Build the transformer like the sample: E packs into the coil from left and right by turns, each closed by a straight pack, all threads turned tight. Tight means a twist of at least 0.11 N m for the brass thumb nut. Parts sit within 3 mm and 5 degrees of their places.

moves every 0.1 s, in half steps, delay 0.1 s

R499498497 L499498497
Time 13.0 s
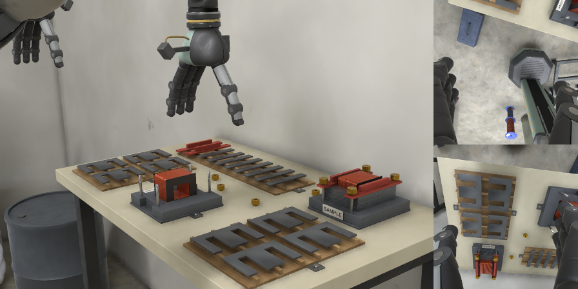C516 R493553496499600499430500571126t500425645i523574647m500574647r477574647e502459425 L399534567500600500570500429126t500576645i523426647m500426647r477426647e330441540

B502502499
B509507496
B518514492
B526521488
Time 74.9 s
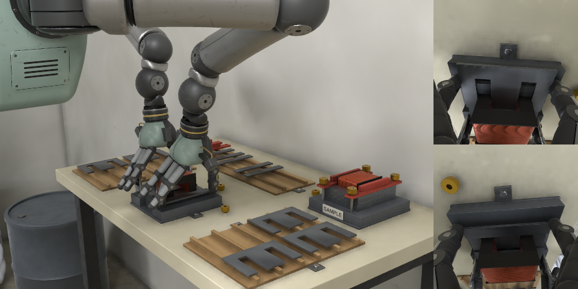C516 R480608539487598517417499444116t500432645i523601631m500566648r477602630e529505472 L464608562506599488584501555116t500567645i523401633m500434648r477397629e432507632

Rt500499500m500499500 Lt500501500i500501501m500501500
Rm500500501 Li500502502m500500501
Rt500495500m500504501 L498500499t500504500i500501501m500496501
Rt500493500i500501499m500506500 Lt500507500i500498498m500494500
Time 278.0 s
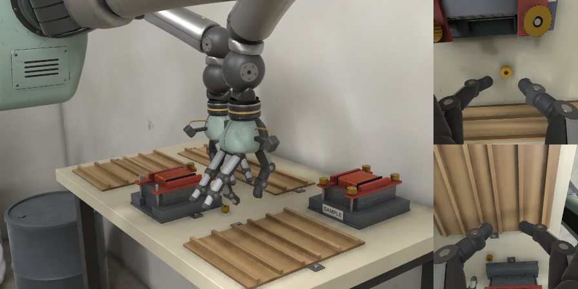C516 R510593494500600500417500445034t500473645i523602629m500525646r477601631e520490429 L499608573500600500457499590033t500526645i523398629m500475647r477400631e448503615

hold
L496514500498500499500
L494530498
L493534500
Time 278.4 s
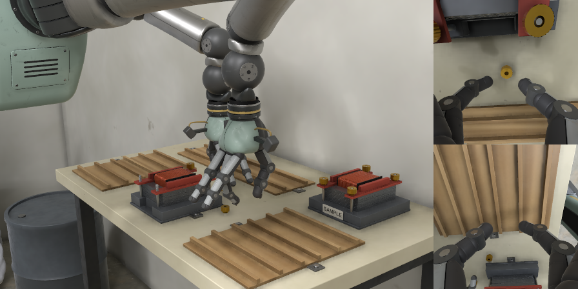C516 R510593494500600500417500445034t500473645i523602629m500525646r477601631e520490429 L498610573500600500457500590033t500526645i523398629m500475647r477400631e448506615

L496526500
L497514501
hold
L497498501
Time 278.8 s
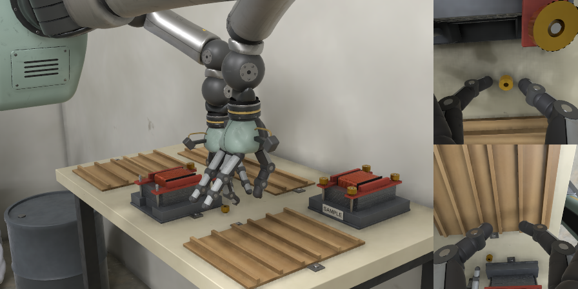C516 R510593494500600500417500445034t500473645i523602629m500525646r477601631e520490429 L498615573500600500457500590033t500526645i523398629m500475647r477400631e448508615

hold
Lt500499500m500501500r500497498
Lt500496500m500505500
Lt500492500m500508500
Lt500489500m500511500
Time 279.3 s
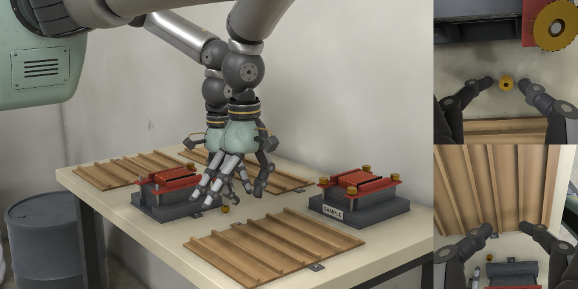C516 R510593494500600500417500445034t500473645i523602629m500525646r477601631e520490429 L498615573500600500457500590029t500524645i523398629m500478647r477398630e448508615

Lm500508500
Lt500496499m500506498r500501501
Lt500493497i500503503m500514494r500506505
Lt500488494i500507506m500522489
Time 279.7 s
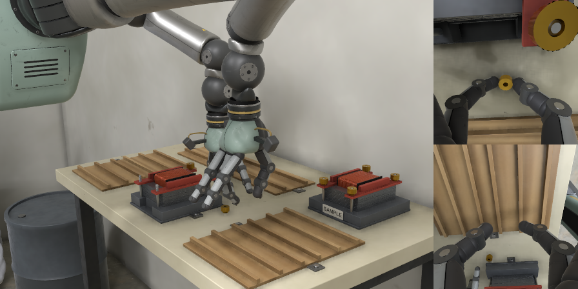C516 R510593494500600500417500445034t500473645i523602629m500525646r477601631e520490429 L498615573500600500457500590015t500518645i523398629m500484647r477398630e448508615

Lt500487494i500508506m500521490r500506505
Lt500488496i500507506m500517493r500506505
Lt500493498i500506505m500511497r500506505
Lt500495499i500507504m500508498r500507505
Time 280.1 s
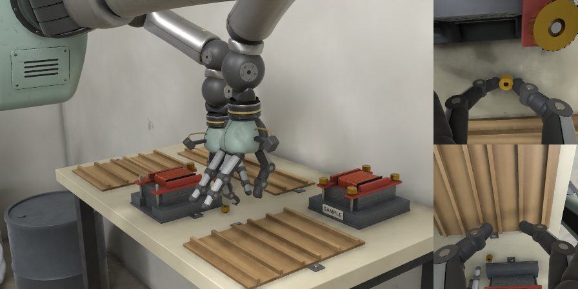C516 R510593494500600500417500445034t500473645i523602629m500525646r477601631e520490429 L498615573500600500457500590013t500517644i523406636m500486646r477405636e448508615

Li500505503m500509497
Li500497498r500497498
Li500496498
hold
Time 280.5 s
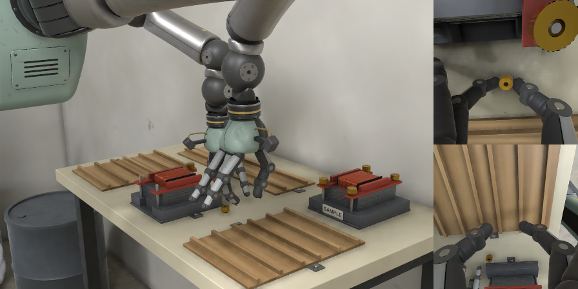C516 R510593494500600500417500445034t500473645i523602629m500525646r477601631e520490429 L498615573500600500457500590014t500517645i523412641m500485646r477408638e448508615

Lt500494498i500497498r500497497
Lr500497497
Li500497498
Li500497498r500497497
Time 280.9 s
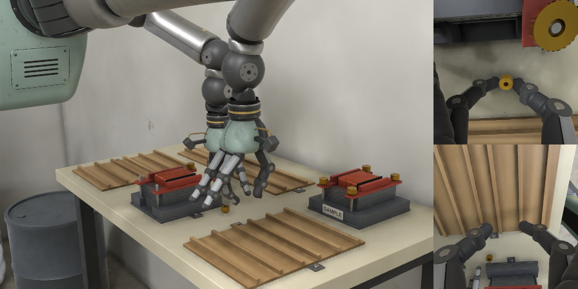C516 R510593494500600500417500445034t500473645i523602629m500525646r477601631e520490429 L498615573500600500457500590014t500517645i523407637m500485646r477407637e448508615

hold
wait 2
L497478501
L496452500
L492422495500498500500e497448508
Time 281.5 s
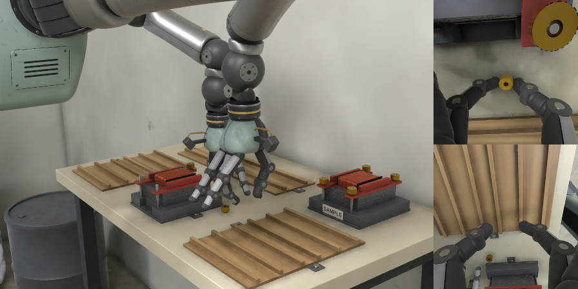C516 R510593494500600500417500445034t500473645i523602629m500525646r477601631e520490429 L498612573500600500457500590014t500517645i523406636m500485646r477408638e448505616

L485402486500494500500e498422503
L468404468500486500500e498414499
L449424446500476500500e499430490
L434452428500466500500e507456481
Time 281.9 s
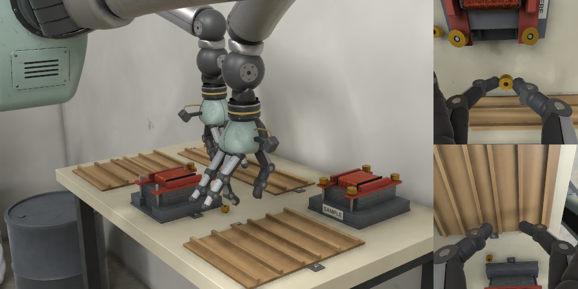C516 R510592494500600500417500445034t500473645i523602629m500525646r477601631e520490429 L494593568501600500450501587014t500517645i523406636m500485646r477408638e447488616

L423484416501458503500e517476468
L422496413500456500500e523496467
L419500414500456500500e526498459
L419500414499458502500e528490452
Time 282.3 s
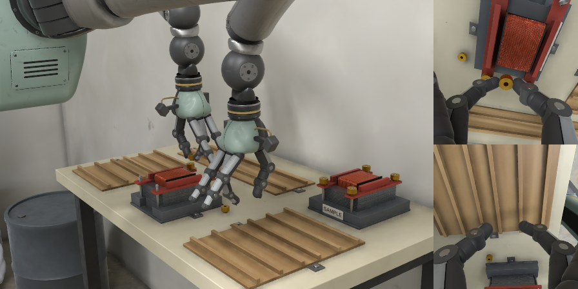C516 R510593494500600500417500445034t500473645i523602629m500525646r477601631e520490429 L478589549501600500427500568014t500517645i523406636m500485646r477408638e451486609

L427500421499460502500e529498447
L444498439500470500500e523508460
L462500459500480500500e516512470
L479500480497488501500e506504487
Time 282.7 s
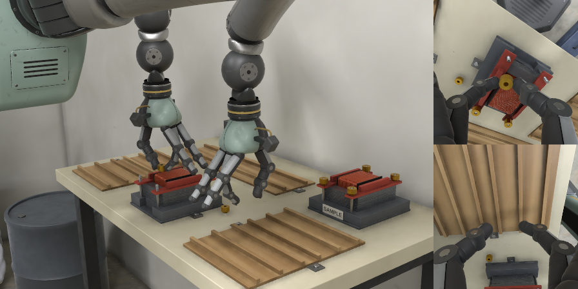C516 R510593494500600500417500445034t500473645i523602629m500525646r477601631e520490429 L465589534500600501412500547014t500517645i523406636m500485646r477408638e456486599

L492498495497496501500e500502500
hold
hold
L501512503
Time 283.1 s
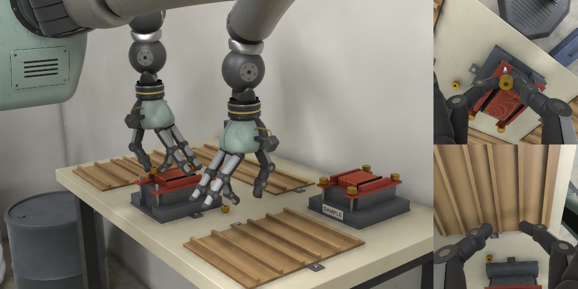C516 R510593494500600500417500445034t500473645i523602629m500525646r477601631e521490429 L463589533500600499410500544014t500517645i523406636m500485646r477408638e456486599

L502522504
L502526504
L500524504501500498500
L498520503
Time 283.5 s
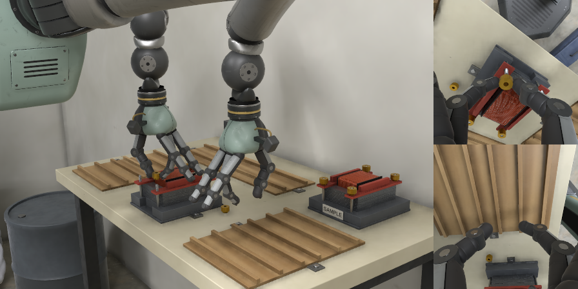C516 R510593494500600500417500445034t500473645i523602629m500525646r477601631e521490429 L464594533500600500410500544014t500517645i523406636m500485646r477408638e457490599

L497514501
L497512501
L497510501
L498506499
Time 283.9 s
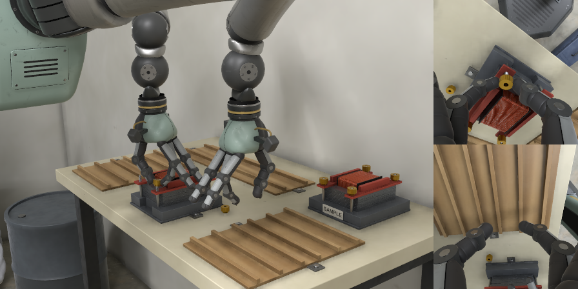C516 R510593494500600500417500445034t500473645i523602629m500525646r477601631e521490429 L464597533500600500410500544014t500517645i523406636m500485646r477408638e457492598

hold
hold
hold
L497500501
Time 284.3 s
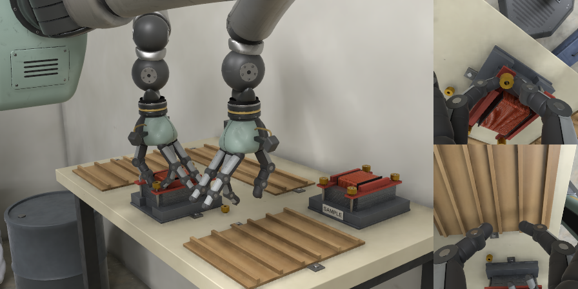C516 R510593494500600500417500445034t500473645i523602629m500525646r477601631e521490429 L464598533500600500410500544013t500517645i523406636m500486646r477408638e457492598

L497504501500504500500
L498504499500528500500
L498502499500556500500
L498502499500570500500e502482489
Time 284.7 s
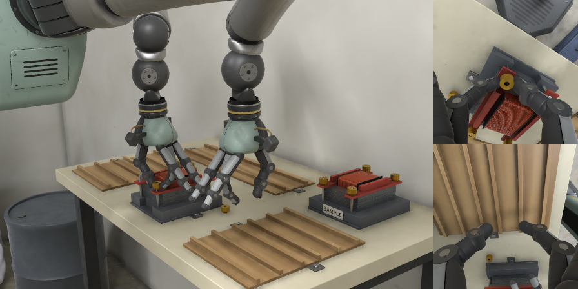C516 R510593494500600500417500445034t500473645i523602629m500525646r477601631e521490429 L464598533500600500421501562013t500517645i523406636m500487646r477408638e458492598

L497502498502570501500
L496502500502570501500
L496502500500572500500
L496502500500572500500e502482489
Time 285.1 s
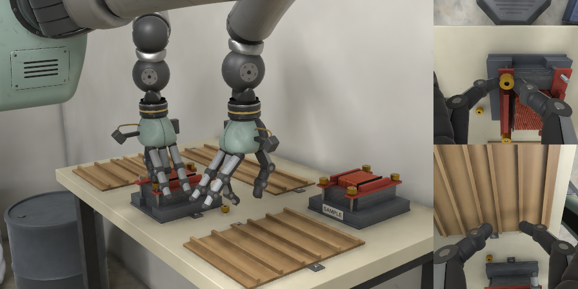C516 R510593494500600500417500445034t500473645i523602629m500525646r477601631e520490429 L464598533501600500463500593012t500517645i523406636m500487646r477408638e458488596

L496500500500570500500
L494500501502572501500
L494502501502566501500
L496502502500542500500
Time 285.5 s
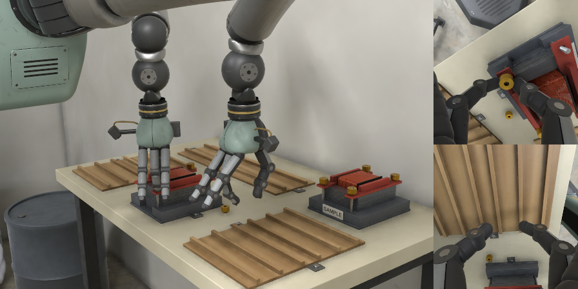C516 R510593494500600500417500445034t500473645i523602629m500525646r477601631e521490429 L464598532500600500513500599013t500517645i523406636m500486646r477408638e458484593

hold
hold
hold
L496500502502500501500t500496499i500498498m500506498r500497498
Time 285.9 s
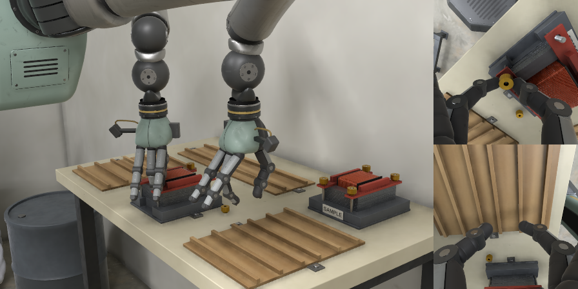C516 R510593494500600500417500445034t500473645i523602629m500525646r477601631e521490429 L464598532501600500520500598013t500517644i523406636m500486646r477408638e458484593

Lt500499500i500499499m500502500r500499499
Lt500501500i500500501m500501500r500499500
Li500499499m500499500
L493490503t500501500r500501501
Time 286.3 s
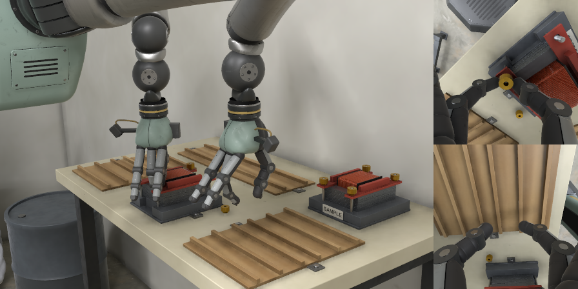C516 R510593494500600500417500445034t500473645i523602629m500525646r477601631e521490429 L464598532500600500520500598015t500518645i523407637m500484646r477407637e458484593

L493480503t500502500m500499500r500501501
L494474501t500503500i500500501m500498499
L496476500500492500500t500504500i500499500m500498499e495482504
L497484501498456499500t500503500i500498499m500497500r500497498e495492508
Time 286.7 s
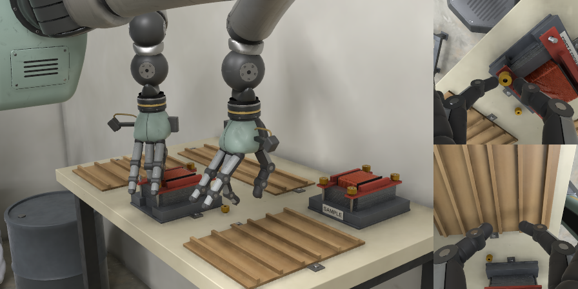C516 R510593494500600500417500445034t500473645i523602629m500525646r477601631e521490429 L464594533500600500518500598020t500520645i523406636m500482646r477409638e457481594

L497494501498418499500i500495496r500493495
L497498501500398500500i500494495m500498501r500491493
L499500502500404500500t500501500r500492493
L500500500500438500500i500496496r500496496
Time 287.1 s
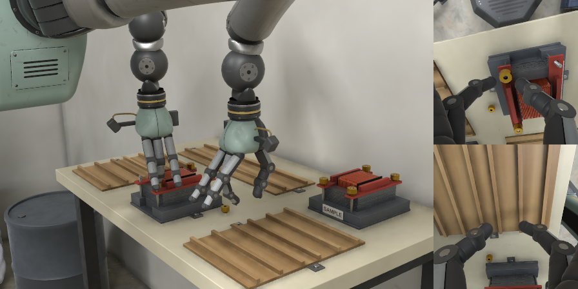C516 R510593494500600500417500445034t500473645i523602629m500525646r477601631e520490429 L464593533500600500453500588024t500522645i523401632m500480646r477402633e457485596

L497498501i500497497m500499500r500496496
L496498500i500496497r500497498
L497498501501500498500i500497498r500495495
Li500496497r500496496
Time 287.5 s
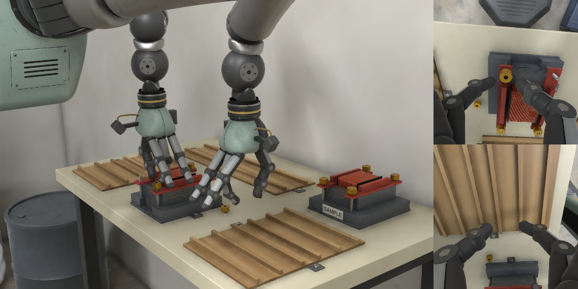C516 R510593494500600500417500445034t500473645i523602629m500525646r477601631e520490429 L464593533500600500445500583025t500522645i523399631m500479647r477400632e457485597

Lr500497497
Lt500491500m500509500
Lt500489500m500510501
Lm500510500
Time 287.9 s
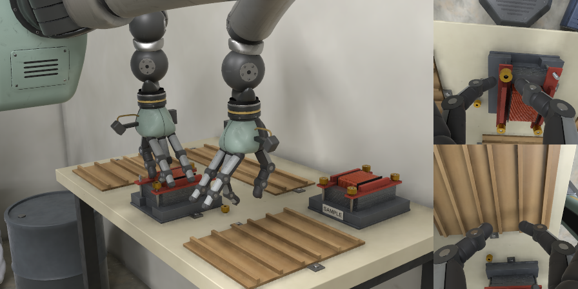C516 R510593494500600500417500445034t500473645i523602629m500525646r477601631e521490429 L464593533500600500445500583015t500517645i523397629m500485647r477398629e457485596

Lm500507500
hold
hold
hold
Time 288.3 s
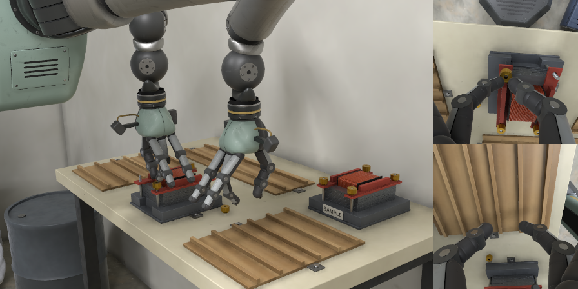C516 R510593494500600500417500445034t500473645i523602629m500525646r477601631e521490429 L464593533500600500445500583002t500512645i523397629m500491647r477398629e457485596

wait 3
L496500500500452500500e501508503
L497500498498406499500
L498498499498388499500
L498500503500394500500e499522509
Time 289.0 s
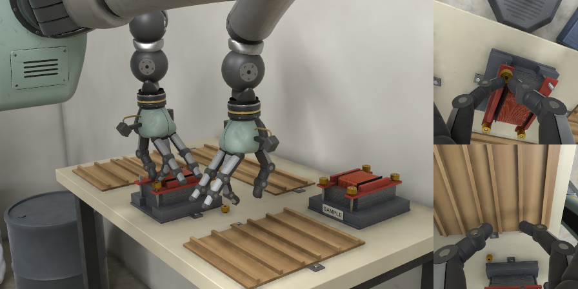C516 R510593494500600500417500445034t500473645i523602629m500525646r477601631e521490429 L464593532500600500414500551002t500512645i523397629m500491647r477398629e457489598

L497510501500432500500
L497518501500484500500
L496514500500544500500
L493510500500592500500
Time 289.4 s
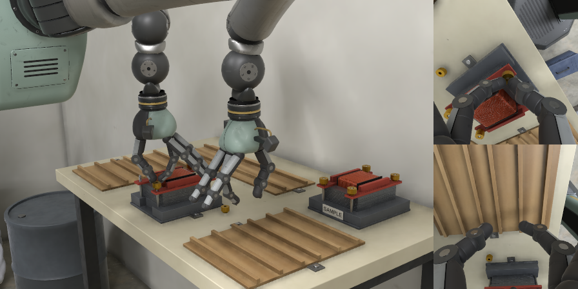C516 R510593494500600500417500445034t500473645i523602629m500525646r477601631e521490429 L464595533500600500402500519001t500512645i523397629m500493645r477398629e457491598

L493510500502614501500t500499500m500497503e504480486
L492510502502618501500m500496504e503476483
L493510503502620501500t500498500e502476485
L492510505502618501500e501480487
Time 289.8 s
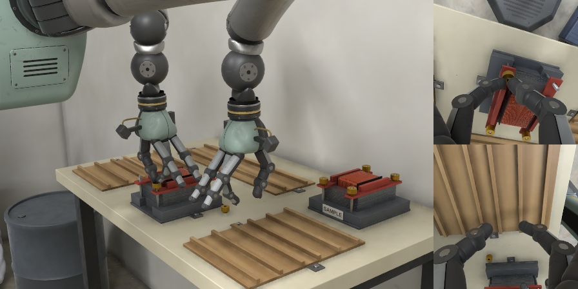C516 R510593494500600500417500445034t500473645i523602629m500525646r477601631e521490429 L464594532501600500447501585001t500512645i523397629m500493646r477398629e458485595

L494512506502618501500m500495504e502480482
L494512506502620501500m500494504e502478482
L496512507502620501500e502480482
L496512507502620501500t500500499m500499500e502480478
